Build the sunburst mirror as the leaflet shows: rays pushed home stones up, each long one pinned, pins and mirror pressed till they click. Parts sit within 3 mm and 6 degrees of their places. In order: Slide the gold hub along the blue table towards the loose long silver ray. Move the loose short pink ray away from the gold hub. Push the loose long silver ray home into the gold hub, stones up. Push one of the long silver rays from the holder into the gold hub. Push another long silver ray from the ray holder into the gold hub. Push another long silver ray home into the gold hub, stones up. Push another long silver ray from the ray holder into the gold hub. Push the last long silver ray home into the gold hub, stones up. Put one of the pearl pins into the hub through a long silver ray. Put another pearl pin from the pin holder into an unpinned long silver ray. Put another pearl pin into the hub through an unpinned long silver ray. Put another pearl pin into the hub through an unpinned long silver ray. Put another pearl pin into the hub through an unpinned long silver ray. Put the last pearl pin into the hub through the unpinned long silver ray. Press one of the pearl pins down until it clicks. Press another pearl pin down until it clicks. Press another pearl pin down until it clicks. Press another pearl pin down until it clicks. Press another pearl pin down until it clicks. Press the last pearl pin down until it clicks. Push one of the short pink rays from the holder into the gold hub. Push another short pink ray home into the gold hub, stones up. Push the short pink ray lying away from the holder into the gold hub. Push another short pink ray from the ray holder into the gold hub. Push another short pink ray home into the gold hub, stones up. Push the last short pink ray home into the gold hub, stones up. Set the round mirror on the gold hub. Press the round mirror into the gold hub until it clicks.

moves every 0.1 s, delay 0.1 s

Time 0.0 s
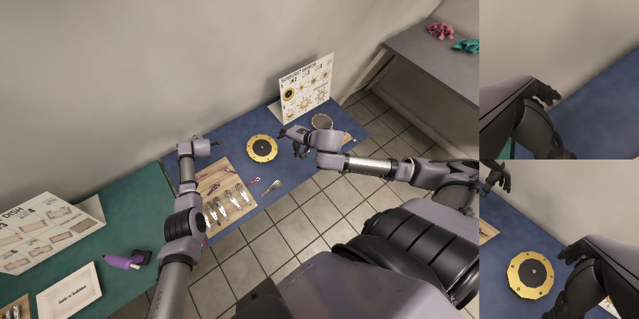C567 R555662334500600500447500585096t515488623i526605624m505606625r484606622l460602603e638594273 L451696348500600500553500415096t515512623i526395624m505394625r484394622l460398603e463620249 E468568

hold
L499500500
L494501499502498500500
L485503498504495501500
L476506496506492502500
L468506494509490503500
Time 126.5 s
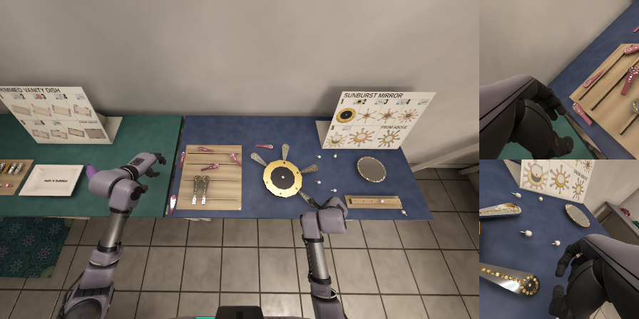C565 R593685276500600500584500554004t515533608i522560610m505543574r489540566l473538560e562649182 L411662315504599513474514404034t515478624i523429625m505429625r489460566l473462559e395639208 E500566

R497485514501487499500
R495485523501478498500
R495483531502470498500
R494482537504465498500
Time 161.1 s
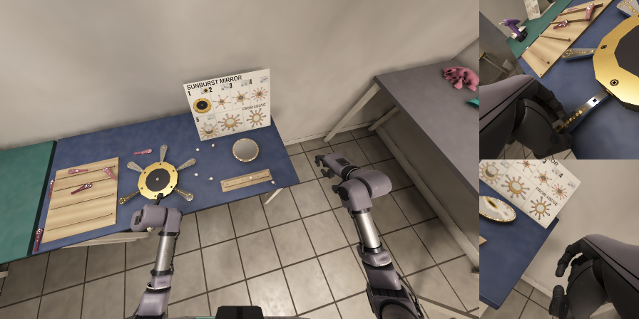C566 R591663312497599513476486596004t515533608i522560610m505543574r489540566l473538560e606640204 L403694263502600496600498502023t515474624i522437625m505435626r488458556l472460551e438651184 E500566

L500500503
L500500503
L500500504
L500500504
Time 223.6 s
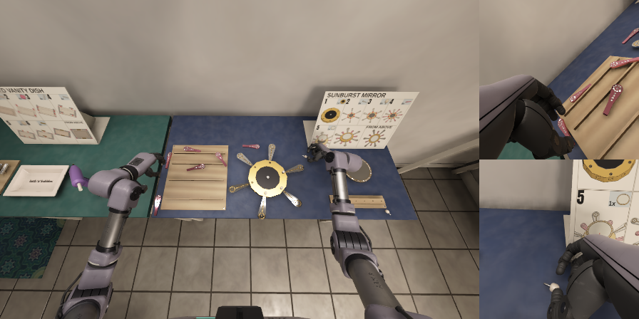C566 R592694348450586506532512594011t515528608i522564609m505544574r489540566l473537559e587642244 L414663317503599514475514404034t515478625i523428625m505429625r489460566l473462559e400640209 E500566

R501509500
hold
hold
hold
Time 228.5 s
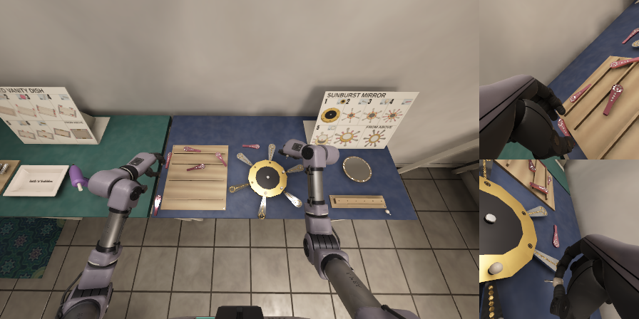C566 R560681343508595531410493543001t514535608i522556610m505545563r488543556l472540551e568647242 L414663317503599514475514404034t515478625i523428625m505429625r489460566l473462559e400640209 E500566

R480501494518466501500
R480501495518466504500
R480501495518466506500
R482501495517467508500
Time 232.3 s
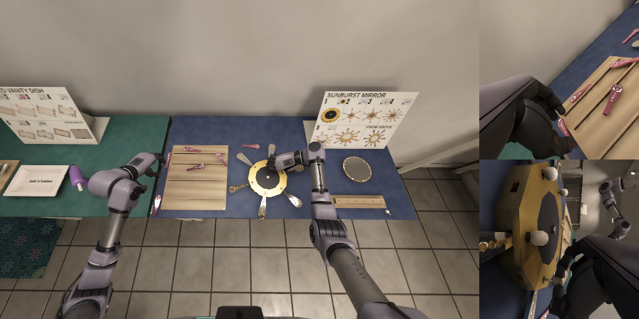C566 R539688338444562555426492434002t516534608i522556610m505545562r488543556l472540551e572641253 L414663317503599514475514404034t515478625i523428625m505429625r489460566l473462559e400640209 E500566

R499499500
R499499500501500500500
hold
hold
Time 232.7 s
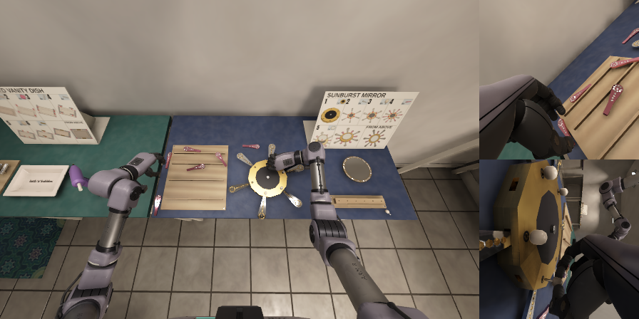C566 R539687338444561556426492434002t516534608i522556610m505545562r488543556l472540551e572641252 L414663317503599514475514404034t515478625i523428625m505429625r489460566l473462559e400640209 E500566

R500501500
R500503500
R500503500
R500502500
hold
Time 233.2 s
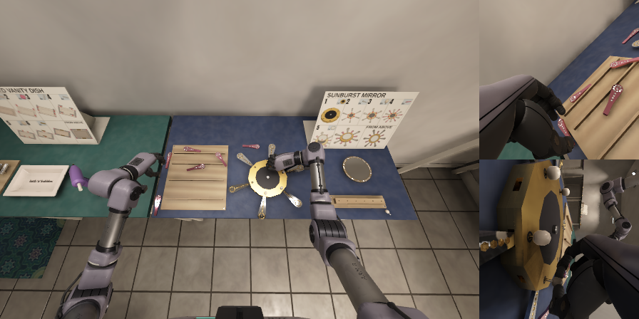C566 R539688338444561556426492434002t516534608i522556610m505545562r488543556l472540551e572641252 L414663317503599514475514404034t515478625i523428625m505429625r489460566l473462559e400640209 E500566

R500501500
hold
hold
hold
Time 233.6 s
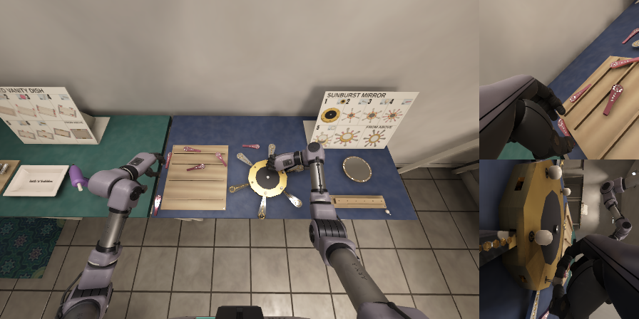C566 R539688339444561556426492434002t516534608i522556610m505545562r488543556l472540551e572641252 L414663317503599514475514404034t515478625i523428625m505429625r489460566l473462559e400640209 E500566

R500501500
hold
hold
R501501499498500501500t501510496i499490494m500500501
R502501499497500502500t502515493i499485490r500500501l500500501
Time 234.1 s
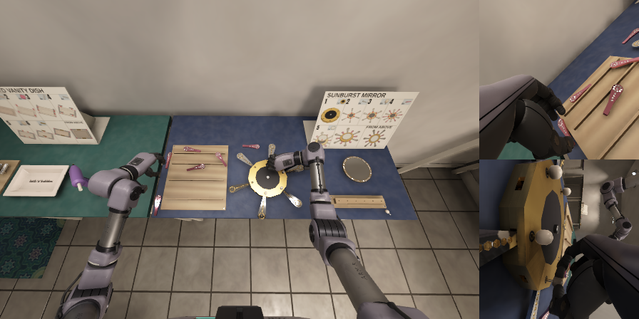C566 R539689339444561556426492434002t516534608i522556610m505545562r488543556l472540551e572641253 L414663317503599514475514404034t515478625i523428625m505429625r489460566l473462559e400640209 E500566

R502501499496500503500t504518490i499482487
R503501499496500503500t504516492i499484489
R503501499496500503500t505518491i499482487r500500499
R503501499497500502500t506520489i499480485l500500499
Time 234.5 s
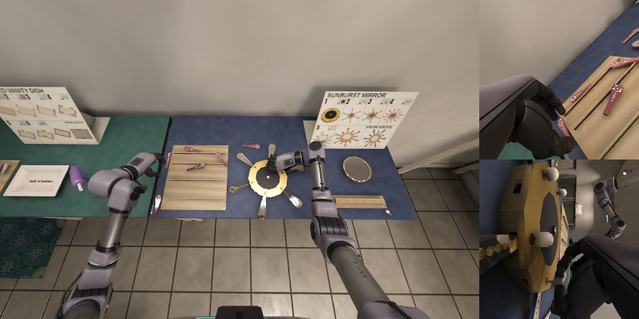C566 R539689338441562552426485434001t514535608i522556610m505545563r488543556l472540551e573640255 L414663317503599514475514404034t515478625i523428625m505429625r489460566l473462559e400640209 E500566

R502502499497500502500t506522487i498479483
R502504499497500502500
R502505499498500502500
R502505499498500502500t508521488
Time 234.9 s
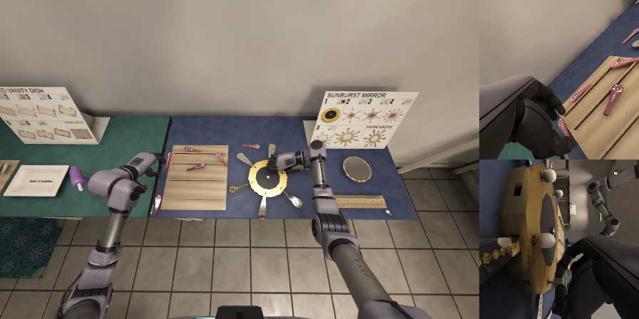C566 R540689338439562550427480435000t512536608i522557610m505545563r488543555l472540551e574638257 L414663317503599514475514404034t515478625i523428625m505429625r489460566l473462559e400640209 E500566

R501505499498500501500
R501505498498500501500
R501505498
R502504498499500500500
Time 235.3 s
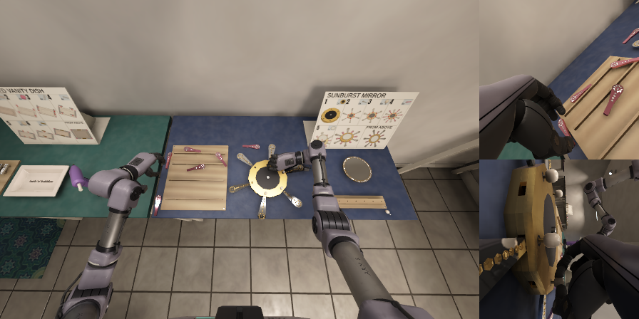C566 R539691338437561548427476436000t512536608i522556610m505545563r488543555l472540550e574637259 L414663317503599514475514404034t515478625i523428625m505429625r489460566l473462559e400640209 E500566

hold
hold
R500503499
R499501500t507516492i499483488
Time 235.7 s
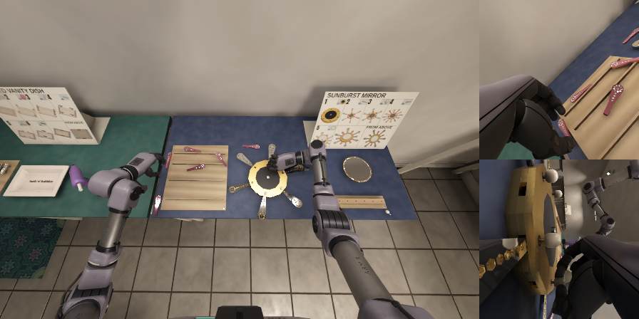C566 R540691338437561548427475436000t512536608i522557610m505545563r488543555l472540550e574637259 L414663317503599514475514404034t515478625i523428625m505429625r489460566l473462559e400640209 E500566

R499501500t502506498i499493497
Rt500499500i500501500
hold
Rt500499500i500501500
Rt500499500i500501500
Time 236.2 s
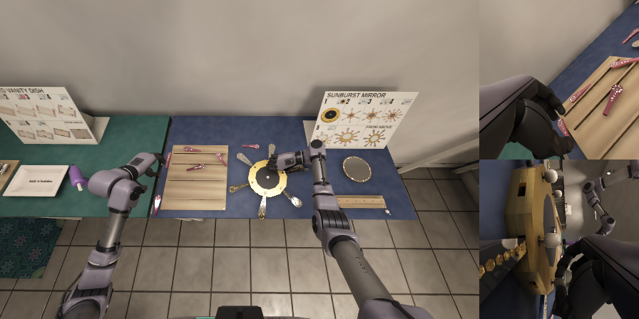C566 R539691338437562547427475436002t512534608i522558610m505545563r488543555l472540550e574637259 L414663317503599514475514404034t515478625i523428625m505429625r489460566l473462559e400640209 E500566

Rt500497500i500503500
Rt502492501i501508500m500499503r500499503l500499503
Rt503491501m500499506r500499505l500499504
Rt503496500m500500506r500499506l500499504
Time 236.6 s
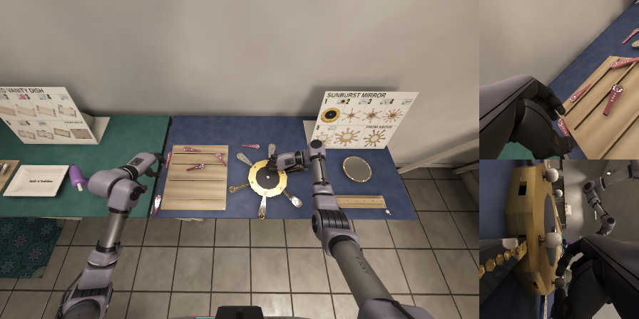C566 R539691338437562547427475436010t513529608i522563610m505544565r488542557l472539552e574637259 L414663317503599514475514404034t515478625i523428625m505429625r489460566l473462559e400640209 E500566

Ri500501500m500500506r500499506l500499505
Rm500500505r500499505l500499504
Rm500499504r500499504l500499504
hold
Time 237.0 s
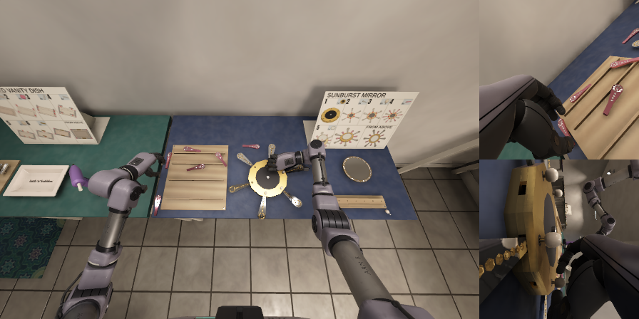C566 R539691338437562547427475436013t515527608i523566610m505544572r489541564l473538558e574637259 L414663317503599514475514404034t515478625i523428625m505429625r489460566l473462559e400640209 E500566

R500499500
R500495500m500500501
R500490500
R500483500
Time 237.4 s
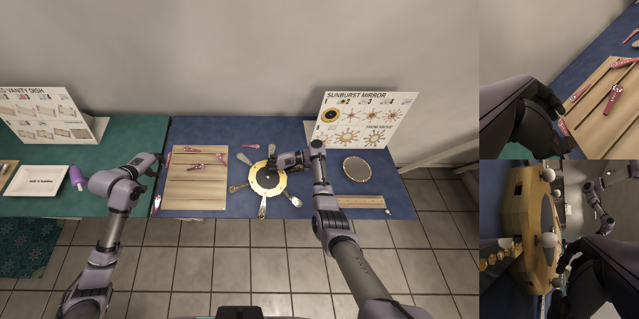C566 R539689338437562548427475436013t515527608i523566610m505543574r489540566l473538559e574637259 L414663317503599514475514404034t515478625i523428625m505429625r489460566l473462559e400640209 E500566

R500479499
R500481499
R500487500
R500494500
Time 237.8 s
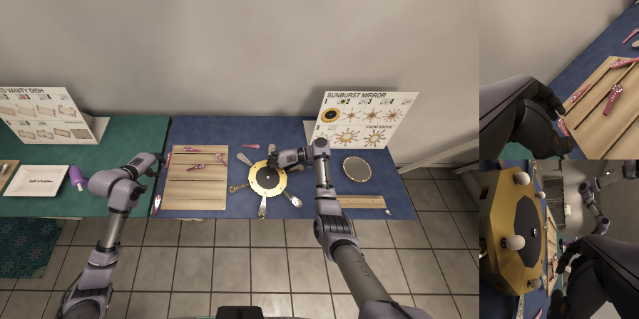C566 R539681338438562548427476436013t515527608i523566610m505543574r489540566l473538559e575639256 L414663317503599514475514404034t515478625i523428625m505429625r489460566l473462559e400640209 E500566

R500498500
hold
hold
R505500501498509498500t501501500i500499499
R509501501495519495500t501504499i500495498m500500499r500500499l500500499
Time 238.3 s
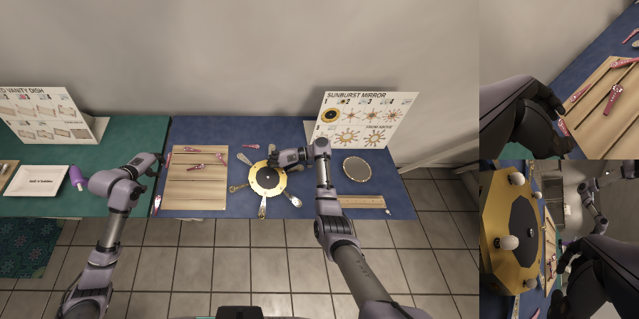C566 R539680338437562547427475436013t515527608i523566610m505543574r489540566l473538559e575639255 L414663317503599514475514404034t515478625i523428625m505429625r489460566l473462559e400640209 E500566

R513501499492528494500t501501500i500499500m500501500r500499500l500499500
R515500500491534494500t501504499i500496499m500500498r500500499l500500499
R517500501490536495500t500499501i500502501m500500501r500500501l500500501
R517499502489537496500m500500501
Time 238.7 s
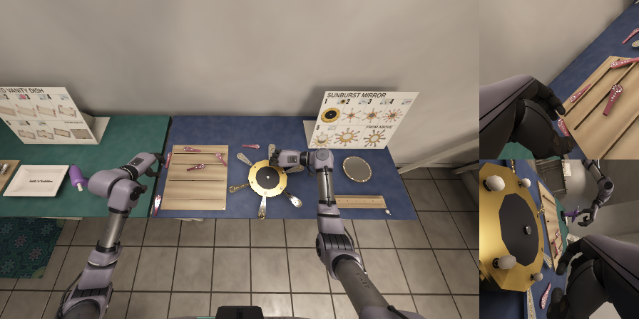C566 R546681339465572559407478472009t516529608i522563609m505544574r489540565l473537559e577646240 L414663317503599514475514404034t515478625i523428625m505429625r489460566l473462559e399640209 E500566

R517499503488538498500m500500501
R518500504488538499500
R518501504489537500500
R519500505489537502500
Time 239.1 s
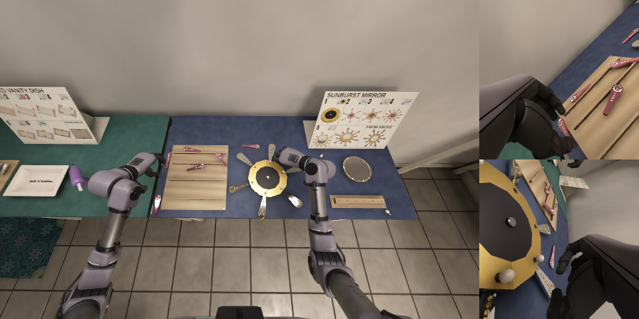C566 R555681340500584554406481530011t516528609i522565610m505544574r489540566l473538560e570651229 L414663317503599514475514404034t515478625i523428625m505429625r489460566l473462559e400640209 E500566

R519501505488537504500
R521501505489538505500
R521501505490538507500
R520501505491537508500
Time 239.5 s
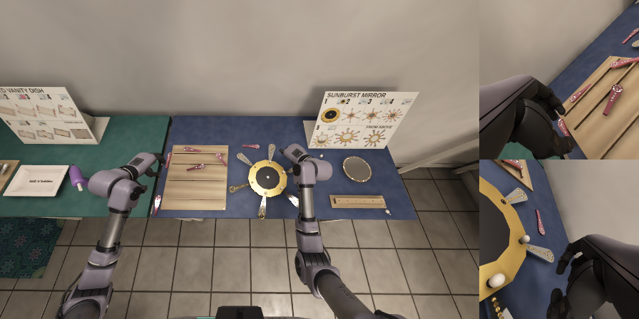C566 R564682341519593533438485577011t516528609i522565610m505544574r489540566l473538560e560651230 L414663317503599514475514404034t515478625i523428625m505429625r489460566l473462559e400640209 E500566

R522501505492538509500
R522501505494537510500
R523501504496537511500
R523501504497537511500
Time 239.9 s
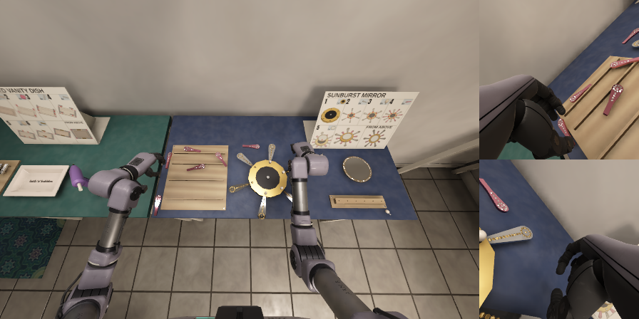C566 R574682342516598511491491599011t516528609i522565610m505544574r489540566l473538560e557650235 L414663317503599514475514404034t515478625i523428625m505429625r489460566l473462559e400640209 E500566

R523502503498538511500
R523502503500538512500
R523502502503537512500
R523501501504536511500
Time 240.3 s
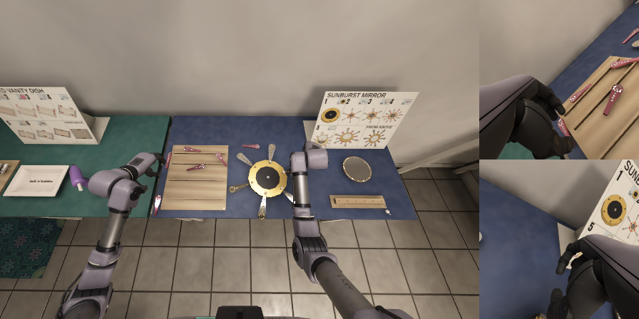C566 R583683343501600503547497588011t516528609i522565610m505544574r489540566l473538560e559648241 L414663317503599514475514404034t515478625i523428625m505429625r489460566l473462559e400640209 E500566

R522501501505536510500
R522502501507537509500
R522502500509537508500
R521502500510537507500
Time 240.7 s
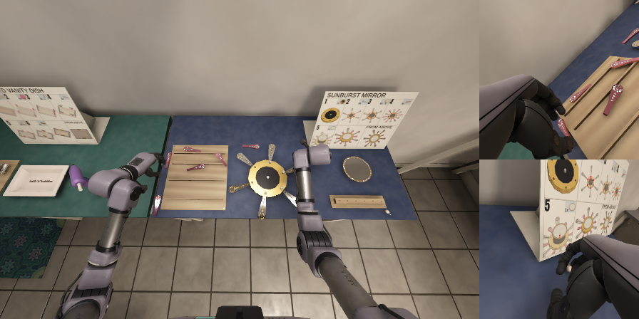C566 R593683344489598514587502550011t516528609i522565610m505544574r489540566l473538560e563646245 L414663317503599514475514404034t515478625i523428625m505429625r489460566l473462559e400640209 E500566

R520502500511537506500
R520501501511537504500
R520502500512537502500
R518502501512535501500
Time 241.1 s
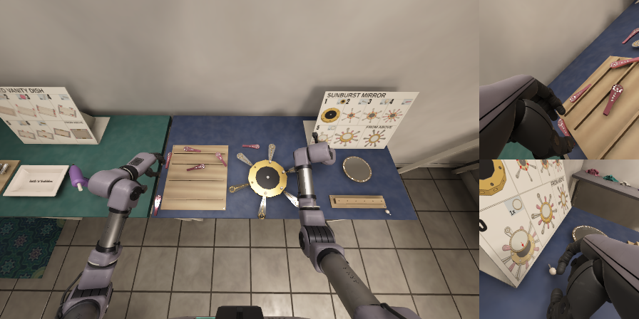C566 R602684345494593535600508496011t516528609i522565610m505544574r489540566l473538560e564644249 L414663317503599514475514404034t515478625i523428625m505429625r489460566l473462559e400640209 E500566

R515502500510530500500
R512501501508524499500
R506500501504513499500
hold
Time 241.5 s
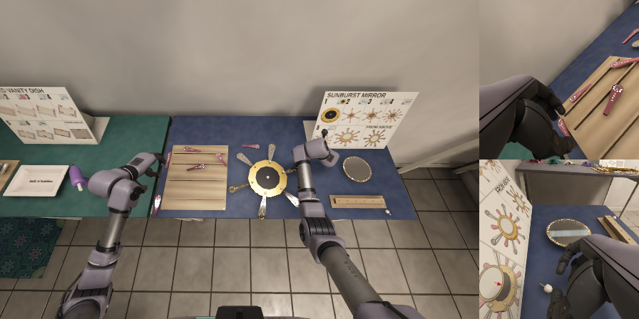C566 R610685346513587548588512454011t516528609i522565610m505544574r489540566l473538560e564641255 L414663317503599514475514404034t515478625i523428625m505429625r489460566l473462559e400640209 E500566

R500500500
R500501499500500500500
hold
R500501501500501500500
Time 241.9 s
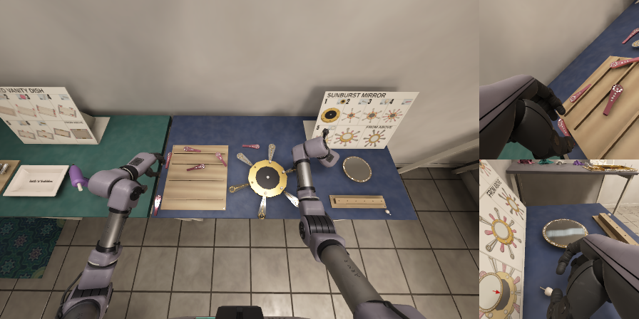C566 R610685346515586548587512451011t516528609i522565610m505544574r489540566l473538560e564641255 L414663317503599514475514404034t515478625i523428625m505429625r489460566l473462559e400640209 E500566

R502508504500504500500
R504516506500507500500
R506521508500510500500
R506524508500511500500
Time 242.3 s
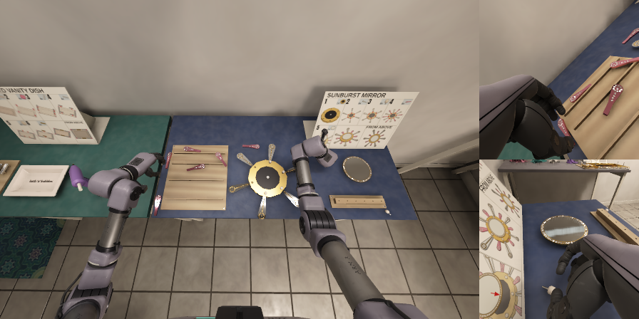C566 R612690348519586547582512445011t516528609i522565610m505544574r489540566l473538560e564638259 L414663317503599514475514404034t515478625i523428625m505429625r489460566l473462559e400640209 E500566

R503522505
R501517501500502500500
R500510499
hold
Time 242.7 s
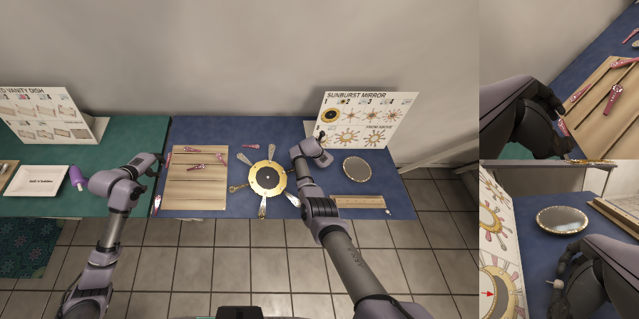C566 R613698349523586545577512438011t516528609i522565610m505544574r489540566l473538560e564631268 L414663317503599514475514404034t515478625i523428625m505429625r489460566l473462559e400640209 E500566

hold
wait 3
R500501499
R500502499
R500503500
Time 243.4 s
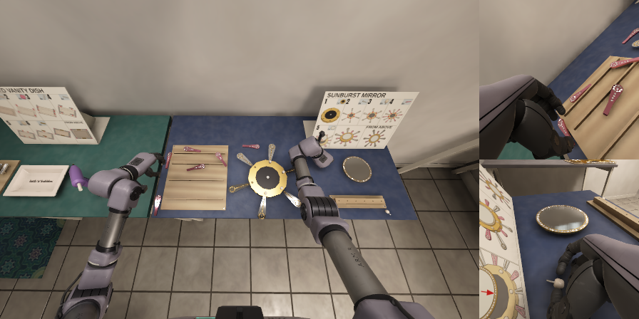C566 R613699349523586545577512438011t516528609i522565610m505544574r489540566l473538560e564631269 L414663317503599514475514404034t515478625i523428625m505429625r489460566l473462559e400640209 E500566

R500503501
R500503501
R500500500
hold
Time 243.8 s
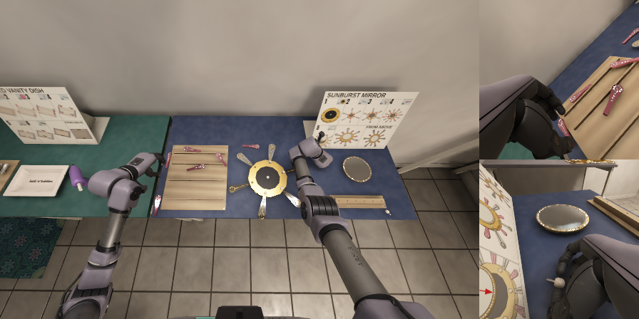C566 R613699350523586545577512438011t516528608i522564609m505544574r489540566l473538560e564630269 L414663317503599514475514404034t515478625i523428625m505429625r489460566l473462559e400640209 E500566

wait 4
Rt500503500i500498500
Rt500506500i500495500
hold
Ri500495500
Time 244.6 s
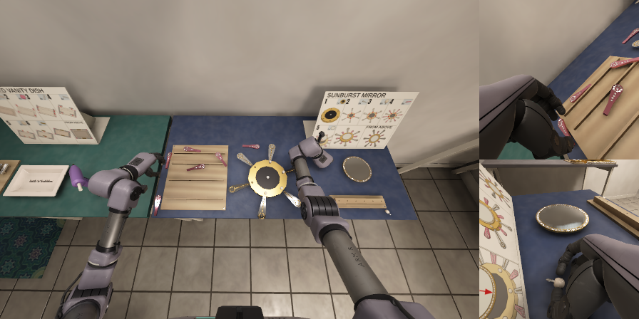C566 R613699350523586545577512438007t516531609i522563610m505544574r489540566l473538560e564630269 L414663317503599514475514404034t515478625i523428625m505429625r489460566l473462559e400640209 E500566

Ri500495500
R500500499500499500500t500497500i500499500
Rt501503497i500495497m500500498r500500498l500500498
Rt501510494i499491493m500500497r500500497
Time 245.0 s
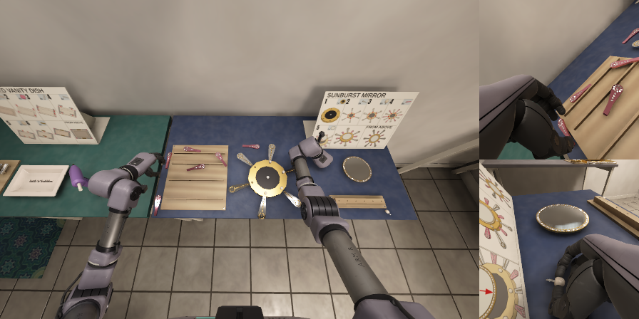C566 R613699349522586545578512438003t516532609i522558610m505544574r489540566l473538560e564631269 L414663317503599514475514404034t515478625i523428625m505429625r489460566l473462559e400640209 E500566

R500500501t502515493i499488492m500500497r500500497l500500497
Rt501509496i499493496m500500497r500500497
Rt501505499i499495499m500500497r500500497l500500498
Rm500500497r500500497l500500498
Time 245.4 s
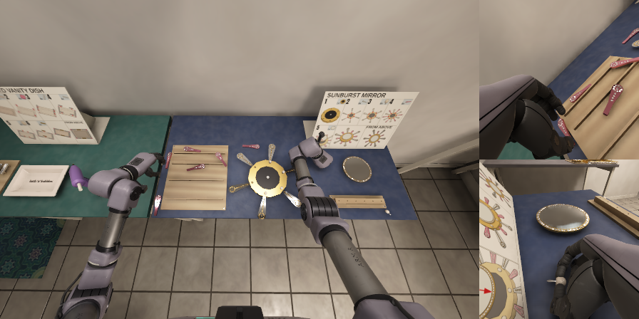C566 R613699349522586545578512439000t515535607i522557608m505544571r489540563l473538557e564631269 L414663317503599514475514404034t515478625i523428625m505429625r489460566l473462559e400640209 E500566

Rt502505499m500500497r500500497l500500498
R500499500i500494497m500500497r500501497l500500498 L499500498501499500500
R500493500 L497500488504495499500
R500486500t502507497i500493496m500500497r500501498l500501498 L494500477508490498500
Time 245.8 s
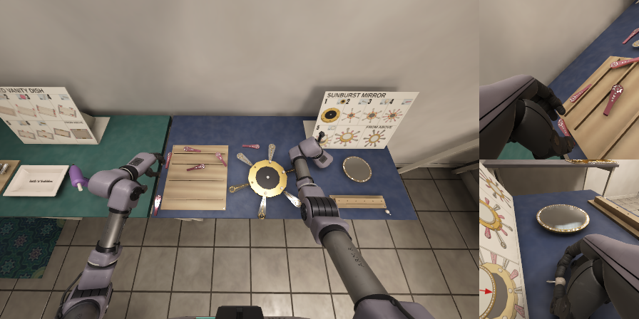C566 R613699350522586546578512439001t515534608i522557609m505544567r489540559l473538554e564631268 L414663317503599515475515404034t515478625i523428625m505429625r489460566l473462559e399639208 E500566

R499479499 L492500467512485498500
R500474499 L492499463514483499500
R501473499t502507498m500501498r500501499l500501498 L494499465513485499500
R501475499499498500500 L495500469512486500500
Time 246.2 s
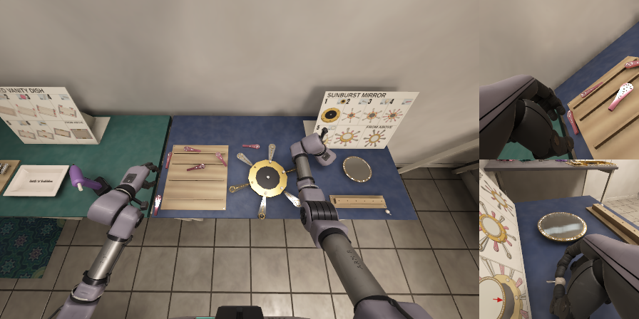C566 R613690349522586546578512439001t515535608i522557609m505544564r488541557l473538553e564634265 L411663305501595531496531405034t515478625i523428625m505428625r489460566l473462559e394632187 E500566

R503482496496492502500r500501499l500501499 L495500474511488501500
R507490491492486503500 L496500477509490501500
R510496485487478504500l500501500 L496501478508490501500
R511498483483472504500 L496501478508490501500
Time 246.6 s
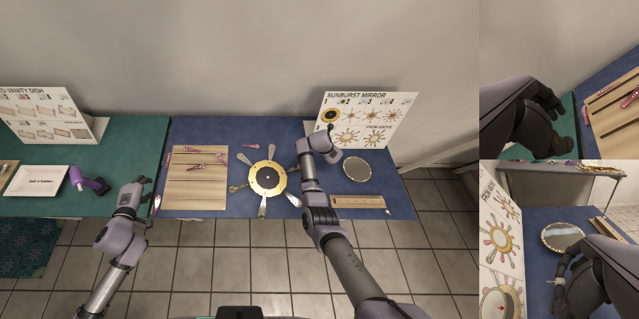C566 R614682347515589542584511447001t515535608i522557609m505545562r488543556l472540551e567637261 L408662293493589545512546412034t515478625i523428625m505428625r489460566l473462559e396626171 E500566

R513498481482470502500 L496501474510488502500
R512498481481468500500t502508496i499491495 L494501470512486503500
R511499481481469498500t502510495i499490494 L494501463514483504500
R510499482481469496500t503511495i499488494 L493500459515481506500
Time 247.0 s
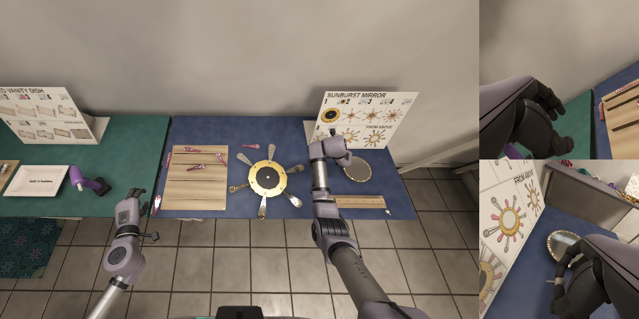C566 R619682338498598519599504488001t515535608i522557609m505545562r488543556l472540551e575641253 L406662282481581555525559423034t515478625i523428625m505428625r489460566l473462559e397619161 E500566

R510499481482469494500t503513494i499487492 L494500461514482507500
R508499480482468492500t504514493i499486491 L494499468512484507500
R508499480483468489500t504515493i499486491 L496500481507490504500
R508500480485468487500
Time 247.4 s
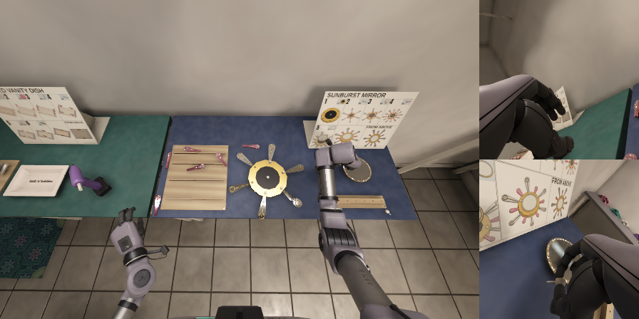C566 R624681329505599491594498534000t514535608i522556609m505545562r488543556l472540551e580643245 L403661266458566562536575445034t515478625i523428625m505428625r489460566l473462559e411618150 E500566

R507501479487468486500
R507501478489468484500
R507501477491469483500
R507501476493468482500
